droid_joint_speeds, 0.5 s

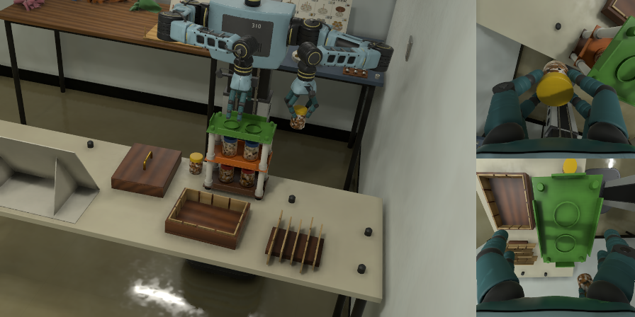R joints 100 4 -90 79 100 -92 -104, 452 58 351, 0 0 -100, -100 3 0, 112, tips 19 -75 126, 19 77 125, -19 76 126, -19 -76 126. L joints 80 76 -71 133 -86 98 -9, 354 261 323, 1 0 -100, 41 -91 0, 33, tips 19 24 130, 19 -25 131, -19 -25 131, -19 23 130. Torso joints 800. Base. Camera 2050 323 1247, -82 -13 -56, -21 97 9

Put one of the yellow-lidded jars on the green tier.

[0.03, 0.13, 0.02, -0.23, -0.01, -0.10, -0.20, 0.22, 0.000, 0.039, 0.004, 0.000, -0.047, 0.007, 0.000, -0.042, 0.008, 0.000, 0.044, 0.007, 0.24, -0.80, -0.05, -0.33, 0.11, 0.17, 0.39, 0.84, 0.000, 0.000, 0.000, 0.000, 0.000, 0.000, 0.000, 0.000, 0.000, 0.000, 0.000, 0.000, -0.002, 0.000, 0.000, 0.000]
